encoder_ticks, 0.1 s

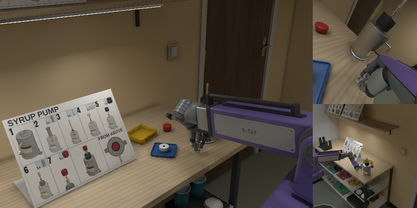R joints 12 78 39 -38 -75 89, 559 -217 41, 0 0 -100, -3 -100 0, 12, tips 15 34 122, 23 61 122, 6 60 123, -8 28 65, -17 31 57. Torso joints 707. Base. Camera -47 709 697, 61 -69 -39, -75 -66 -1
2184,2939,39,1615,1200,3058,12,15,34,122,23,61,122,6,60,123,-8,28,65,-17,31,57,707,0,0,2048

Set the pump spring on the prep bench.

2185,2927,42,1615,1206,3066,0,17,48,117,22,55,121,6,54,120,-8,28,63,-16,31,58,707,0,0,2048
